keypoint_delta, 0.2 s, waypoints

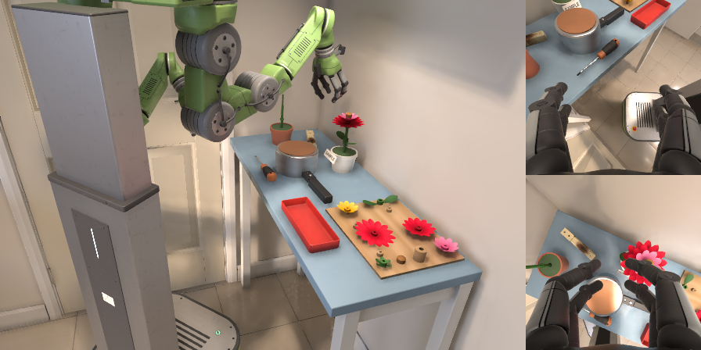R 236 383 1274, 26 93 24, 68 0 -74, 33, tips 18 -25 147, 18 25 147, -18 25 147, -18 -25 147. L -180 494 1270, 59 73 -36, -50 -2 -86, 126, tips 18 74 147, 18 -74 147, -18 -74 147, -18 74 147. Base. Camera 644, 1 48 88, 100 -2 0

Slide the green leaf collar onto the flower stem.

R525500458510500496502500489i500500500m500500500r500500500 L500500500500500500500500500 B500500500
